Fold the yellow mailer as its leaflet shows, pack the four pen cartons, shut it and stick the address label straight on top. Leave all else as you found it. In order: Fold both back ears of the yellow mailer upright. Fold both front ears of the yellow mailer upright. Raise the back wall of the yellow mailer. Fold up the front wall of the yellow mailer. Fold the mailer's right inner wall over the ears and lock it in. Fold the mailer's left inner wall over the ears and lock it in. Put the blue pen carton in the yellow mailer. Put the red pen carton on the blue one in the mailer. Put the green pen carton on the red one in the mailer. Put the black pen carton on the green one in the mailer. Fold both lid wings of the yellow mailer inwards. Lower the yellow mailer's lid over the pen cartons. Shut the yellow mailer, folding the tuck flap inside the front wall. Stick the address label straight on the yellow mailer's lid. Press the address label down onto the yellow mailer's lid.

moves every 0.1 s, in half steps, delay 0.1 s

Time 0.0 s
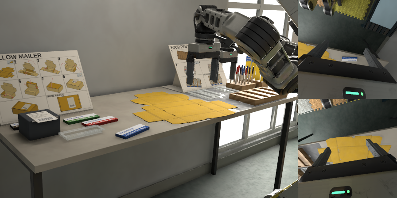C515 R584576608500600500425500433110e645538643 L547561526500600500425500433110e567518458

hold
B500500504
B500500515
B500500530
L500500498 B500500544
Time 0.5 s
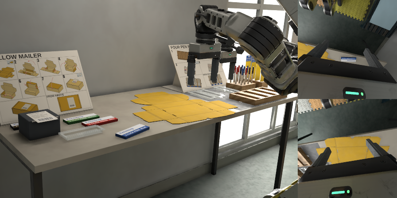C515 R581576605500600500429500430110e641538642 L548561521500600500429500430110e571518454

R498500498 B500500555
L500500498 B500500563
R500500498 B500500569
B500500571
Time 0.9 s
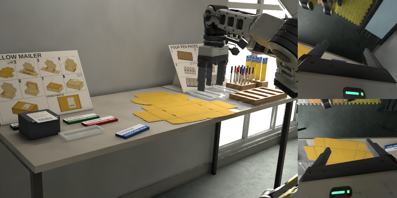C515 R570576589500600500443500418110e621538637 L553561501500600500443500418110e589518439

B500500569
L502500500 B500500564
B500500556
L500500500 B500500545
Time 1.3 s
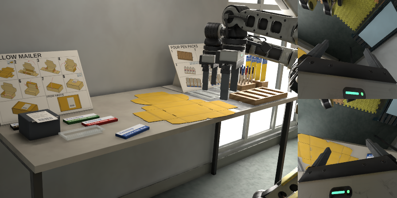C515 R562576571500600500460500408110e603538628 L563561481500600501460501408110e610518427

B500500532
R500500502 L498500502 B500500518
B503500506
R500500502 B515500500
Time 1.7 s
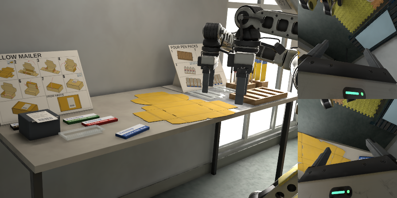C515 R560576565500600500466500406110e596538624 L566561475500600500466500406110e617518425

B531500499
L494502503 B544500500
R496502503 B549500500
B545500501
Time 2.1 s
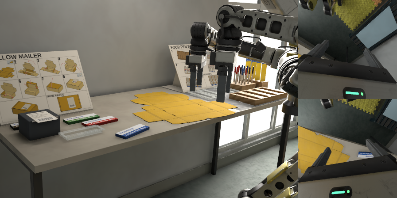C515 R543576571500600500466500406110e581538631 L550561481500600500466500406110e600518430

B534500501
B518500500
B504500496
B498500485
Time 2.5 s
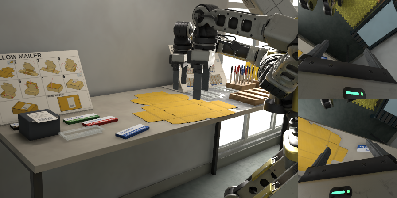C515 R534576575500600500466500406110e572538634 L540561485500600500466500406110e591518434

B498500471
B499500457
L498500502 B500500446
R500500502 B501500437
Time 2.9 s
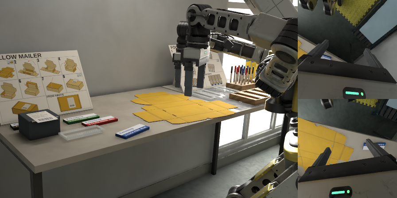C515 R539576586500600500455500411110e583538640 L534561496500600500455500411110e578518440

L498500502 B501500431
B500500429
R502500500 B500500429
B500500432
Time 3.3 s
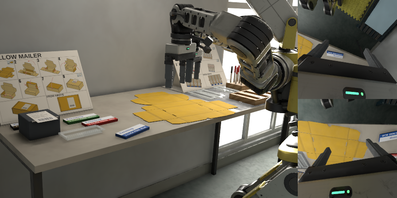C515 R550576605500600500437500423110e605538649 L525561519500600500437500423110e556518454

B500500438
B500500448
B500500460
L500500498 B500500473
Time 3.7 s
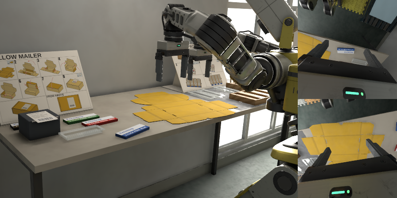C515 R560576618500600500425500434110e622538652 L522561537500600500425500434110e541518468

B500500486
R498500498 L499500496
L500500498
hold
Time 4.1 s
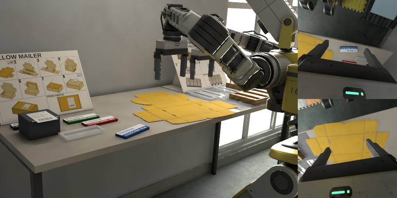C515 R562576620500600500423500436110e624538652 L522561539500600500423500436110e540518470

hold
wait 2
R506506527500522500460e524486512
R515512558498546502460e542482524
R523516581496564503460
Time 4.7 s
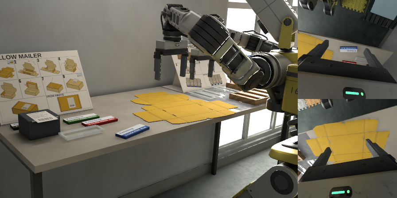C515 R563577624500600500416500445078e629536655 L522561539500600500423500436110e540518470

R526520589496576503460
R527520591498582502460
R528518587498584502471
R527518581498584502500
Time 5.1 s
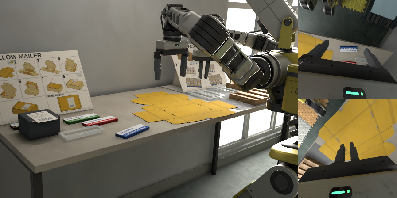C515 R568581643497600499400497501000e641538661 L522561539500600500423500436110e540518470

R526518575498584502500
R526514571498584502500
R525514567498582502500
R522512563499582504500
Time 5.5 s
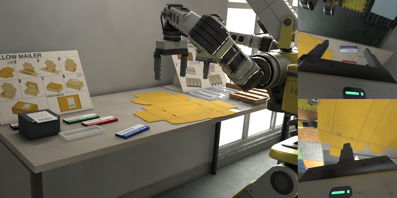C515 R574585660495600499421496561000e649540664 L522561539500600500423500436110e540518470

R522512559499584504500
R521510555498584502500
R521510553498584502500
R518510550499584504500e519498503
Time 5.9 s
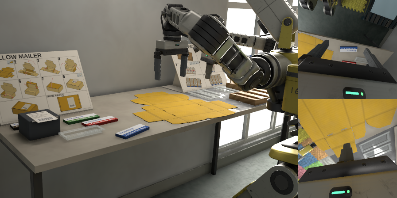C515 R579587673493600502473496596000e655542666 L522561539500600500423500436110e540518470

R515508546497584505500e514496502
R515506542497584505500
R513506541498582502500
R510506537498582502500
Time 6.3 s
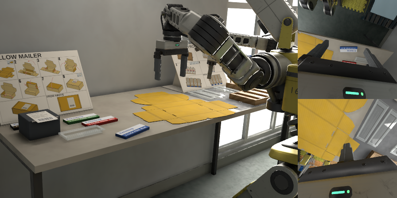C515 R583589683492600505536498593000e657542666 L522561539500600500423500436110e540518470

R507506533500582502500
R506506525500570502500
R505504517500552502500
R502502510500530502500
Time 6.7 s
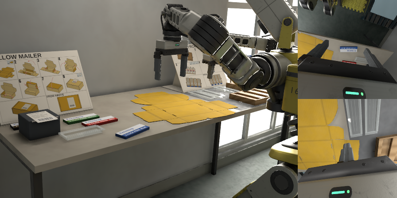C515 R584590689494599508580500560000e657542666 L522561539500600500423500436110e540518470

hold
hold
hold
hold
L494502503502500502500
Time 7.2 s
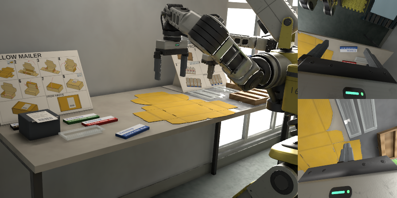C515 R584590690494599509585500553000e657542666 L522561539500600500423500436110e540518470

L487502508507500503500
L478504514509500505500
L469506519513498508500
L457506525518498511500
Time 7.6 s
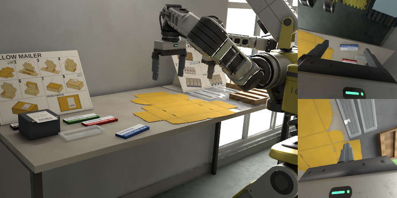C515 R584590690494599509585500553000e657542666 L518562541497600505423501436110e538520469

L448506531521498515500
L441506536523500517500
L434504541527500520500e479542497
L424502545530500524500e476548500
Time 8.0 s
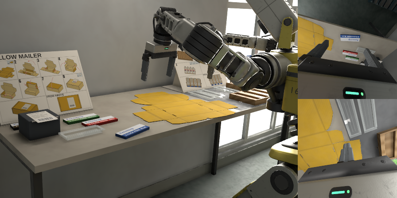C515 R584590690494599509585500553000e657542666 L506563548486597522424504436110e534528469

L419498549530500526500e474548504
L414494554533500527500e475546508
L410492559533502531500e472550515
L409488563532504535500e469556519
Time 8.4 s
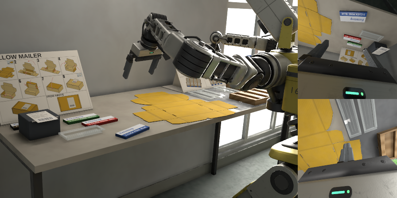C515 R584590690494599509585500553000e657542666 L488563559469584544423504437110e528539471

L412482571533506539500e468554525
L417476576533508543500e466552530
L426472583532510546500e468554538
L437466589528512548500e465552544
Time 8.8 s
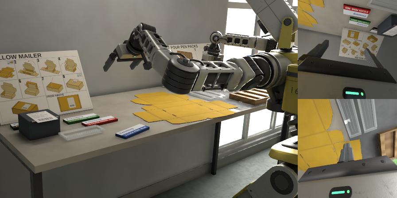C515 R584590690494599509585500553000e657542666 L469559575450559564419495441110e521551478

L453460599527516552500e468546552
L475452607526520559500e471544557
L498450616524524561500e471542570
L524446624520528564500e472538579
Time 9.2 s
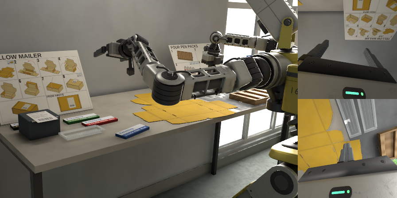C515 R584590690494599509585500553000e657542666 L461550598443523579418473449110e514561492

L542440623519528566500e476528579
L543434604519526568500e483518570
L544438586519528568500e486510567
L557452580513530567500e490504562
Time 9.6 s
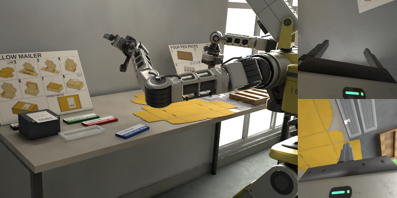C515 R584590690494599509585500553000e657542666 L468537622459486590431440459110e509566508

L578472581505534568500
L594492582499536569500
L602516579491538568500e496494565
L605540572482540568500e500490561
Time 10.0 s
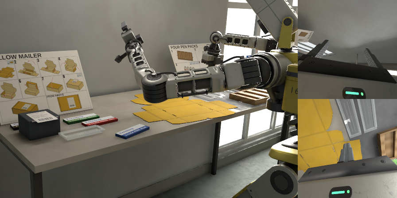C515 R584590690494599509585500553000e657542666 L486532640496471596461412472110e508565522

L603566562476542567500e502486561
L595582552472540565500e503482558
L584598541465538562500e505476556
L565606528459536559500e507474558
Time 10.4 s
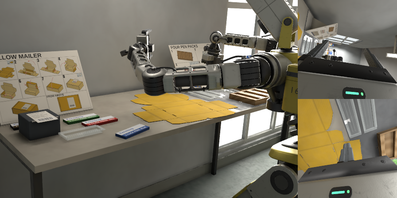C515 R584590690494599509585500553000e657542666 L508548653535498594505400496110e509561535

L545610513455532558500e510476551
L524608500454528556500e512474547
L506602487452524554500e512472549
L490592477451520550500e513472544
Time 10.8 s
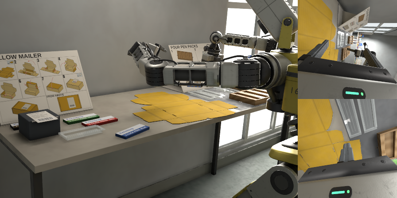C515 R584590690494599509585500553000e657542666 L517571655546546576549415522110e511555546

L475578472453516546500e515472540
L464562465454510544500e514474538
L459546462456506541500e515474530
L457534460459504537500e515476528
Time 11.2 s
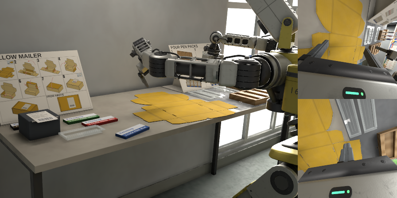C515 R584590690494599509585500553000e657542666 L511587648530582548576449540110e514550554

L455522461463502532500e515480530
L458512464466500530500e516484522
L462502468472498527500e512484522
L467496471477496522500e509488517
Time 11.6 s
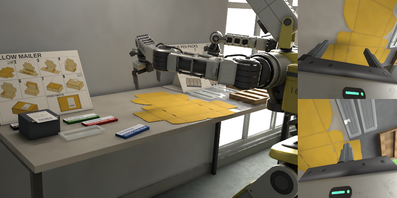C515 R584591690494599509585500553000e657542666 L501591640508597523585481549110e517546559

L474496476480496517500
L481496481486498512500
L488496488489498508500
L493498493495498505500
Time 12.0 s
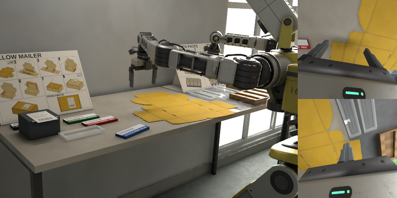C515 R584590690494599509585500553000e657542666 L496590635496599511585498552110e519544561

hold
hold
hold
R496544499 L503530504500500500460
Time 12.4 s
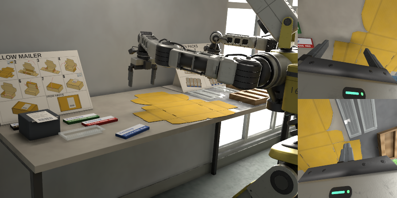C515 R584590690494599509585500553000e657542666 L495590635494599509585500553110e519544561

R491588497 L505560505500500500460
R488608498 L505574505500500500460
R489600496 L505568505500500500460
R493580497 L505568503500500500460
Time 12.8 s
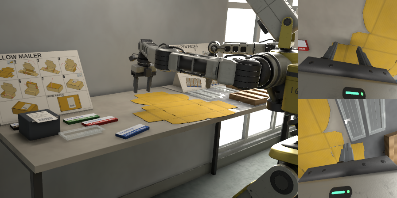C515 R582609689495599509585500553000e655551666 L496603636494599509585500553046e518550561

R498558498 L505568505500500500469
R500540500 L505562503
R500526500 L502552500
R500512500 L500538498
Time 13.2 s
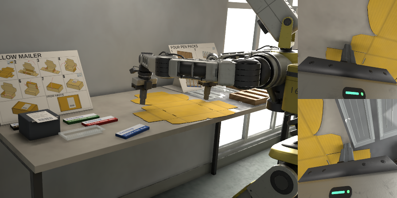C515 R582621689494599509585500553000e654556666 L497617636494599509585500553000e519557562

L500526500
L500514502
hold
hold
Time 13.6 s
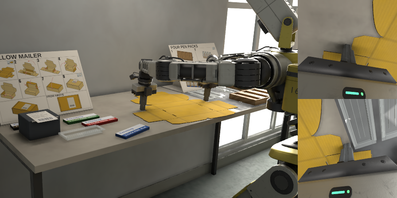C515 R582621689494599509585500553000e654556666 L497621636494599509585500553000e520559562

R495504497 L505504503
R491504495 L509504507
R487502492 L513502508
R487500492 L514500510
R489488494495500507500 L511488508503500493500
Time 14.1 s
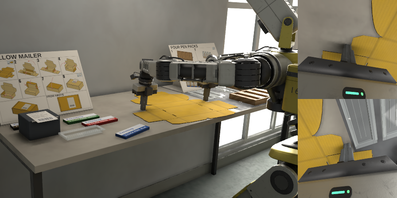C515 R581621689495599509585499552000e652556666 L498621637494599508585501553000e520558563

R487474492492498513500 L514474510508502487500
R484464488487498520500e523488504 L516464512513502480500
R479466485484498527500 L520466513518502473500
R475470484483498531500 L527470514520502471500
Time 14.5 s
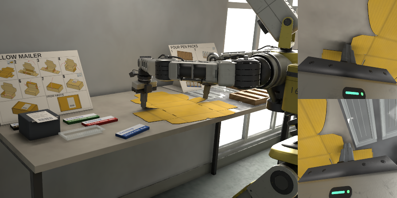C515 R580616688486599503585510552000e658554667 L499616637503599514584490553000e518557560

R468472479480498529500 L533474519518502471500
R453476469483498523500 L549480529512502476500
R437486459488500516500 L565488540509502482500
R435492460495500509500 L564490542507500491500
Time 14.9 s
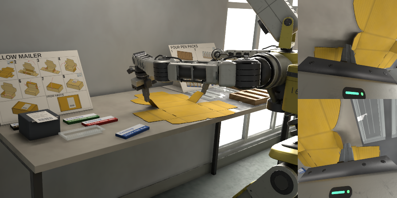C515 R573610683468595492581531550000e658556667 L506610642521595525581469550000e518558560

R435496458 L563498539
R441516463 L561516537
R451534469 L549532531
R464542477 L536540523
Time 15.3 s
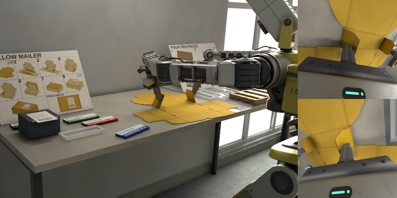C515 R559612675466594491580534550000e647557664 L519612650523594527580466549000e522560565

R475538486 L523540515
R489524494 L511526506
R498504500 L502506502
R511480506 L489480494
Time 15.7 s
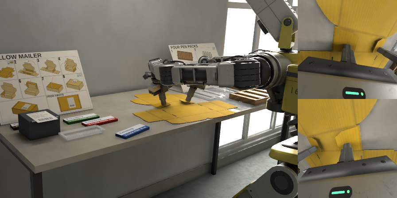C515 R555618672466594491580534550000e644560663 L524618653523593527580466550000e524563567

R523460515 L478458487498500500500
R534456521505500493500 L466456479495500507500
R538462524508500487500 L462462476492500513500
R543470528513500480500 L455472471487500520500
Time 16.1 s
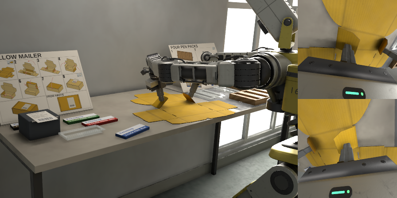C515 R560611676469595493581530551000e648555665 L518611650520595525581470550000e521557565

R550480524514500475500 L456478467485500523500
R567488499509500480500 L472486442486500516500
R581492473502500488500 L488494415489500508500
R583502452500500490500e568484509 L505504402491500506500
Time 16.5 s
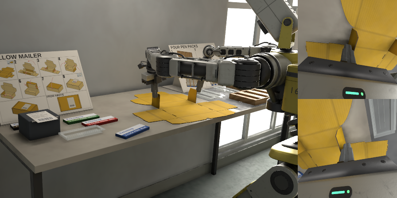C515 R573607678483599501584514552000e656550666 L511607639507599515584486552000e516553556

R579516439500500490500e564494506 L521514401490500504500
R574522433498500488500 L527522404490500504500
R572524432498500488500 L530524406490500504500
R572524432498500490500 L531526406490500502500
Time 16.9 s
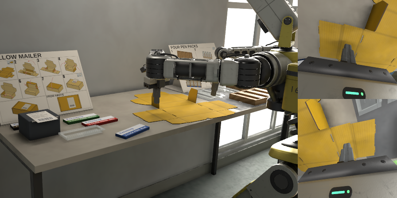C515 R591609665491600501585507552000e669550667 L515610618503600509584493553000e509553539

R572524432498498490500 L530524406490502502500
R572524432498498490500e538500496 L529522404490502502500e496504462
R565524437498500490500 L528524410490500504500
R540526461 L517528445
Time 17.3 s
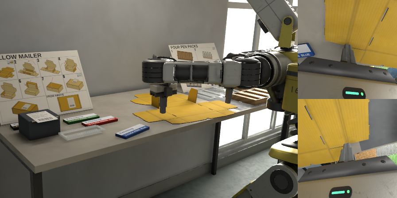C515 R606615650498600501585501553000e678551666 L521615597500600501585499553000e507554524

R514530486 L507530483498500498500
R500530500498500498500 L500530500
R500524500 L500524500
R500514498 L500514500
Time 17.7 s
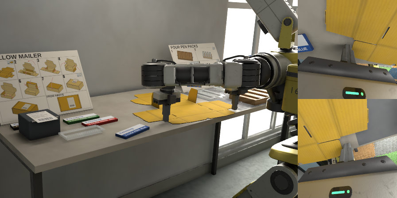C515 R610621647500600500585500553000e678553666 L523621592500600500585500553000e507557522

hold
hold
R489504494 L509504505
R480504489 L516502510
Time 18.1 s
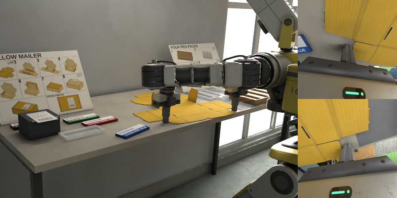C515 R610621647500600500585500553000e677553666 L523621592500600500585500553000e507557523

R480502487 L518502511
R484500490 L511498508
R489488492497498507500 L509486507503500495500
R487474492492498513500 L511474506508500489500
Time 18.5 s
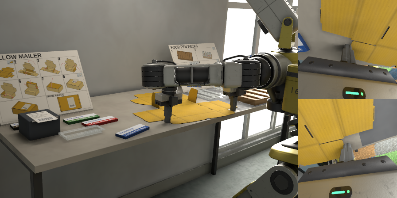C515 R608621645501600500585499552000e675553667 L525621593499600499585501553000e507557524

R485464492487500522500 L516466510515502479500
R482466491482500529500 L518468513518502473500
R478470487481500531500 L523470515519500469500
R469472481482500529500 L531474519520500471500
